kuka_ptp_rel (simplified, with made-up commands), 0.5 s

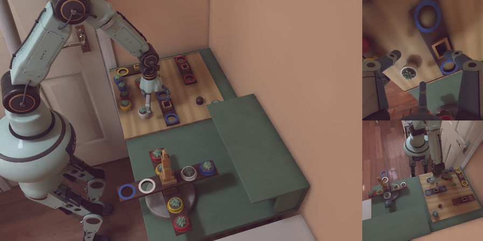R joints -16 29 113 -3 31 68, 424 126 72, 0 0 -100, 65 -76 0, 99, tips 0 -58 147, 50 29 147, -50 29 147. Torso joints 292. Base. Camera 473 -900 1130, 4 65 -76, 99 -11 -4

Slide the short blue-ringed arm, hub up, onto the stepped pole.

PTP_REL {A1 -0.08, A2 3.61, A3 0.31, A4 -0.46, A5 -3.92, A6 0.59}
GRIP(99.6)
